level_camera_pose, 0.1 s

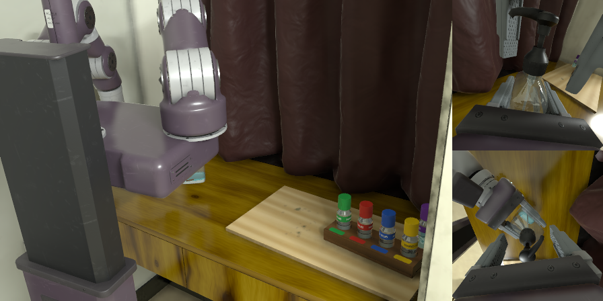R -154 571 1427, -1 100 -1, 53 1 85, 88. L -137 633 1427, 99 15 6, 6 0 -100, 55. Base. Camera 770, -3 42 91, 100 6 0
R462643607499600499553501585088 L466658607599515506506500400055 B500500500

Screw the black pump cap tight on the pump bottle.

R462643607500600499507501600088 L466658607599515506506500400046
